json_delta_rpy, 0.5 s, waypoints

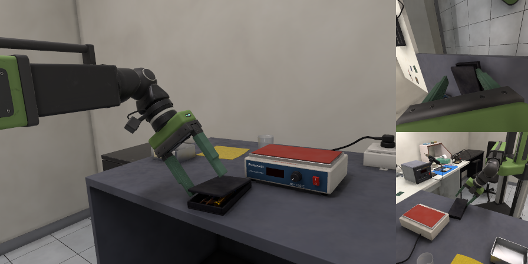R 564 448 58, 48 -34 -81, -66 47 -59, 80. Camera 511 -106 264, 8 98 -18, 99 -9 -6

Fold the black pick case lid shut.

{"arm": {"position": {"x": -10.6, "y": -2.4, "z": -6.8}, "rotation": {"roll": 1.8, "pitch": 2.4, "yaw": -0.3}}}
